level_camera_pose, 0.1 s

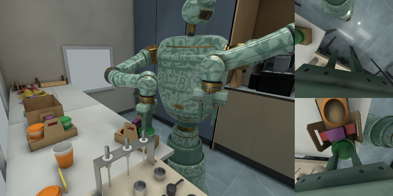R 2 344 615, 0 100 1, 50 0 87, 36. L 226 259 512, 0 100 -1, 87 0 -49, 35. Base. Camera 456, 0 32 95, 100 -1 0
R500586404500600501550500587036 L557565378500600499587500451035 B500500500

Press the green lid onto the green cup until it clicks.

R500588404500600501550499587035 L556565378
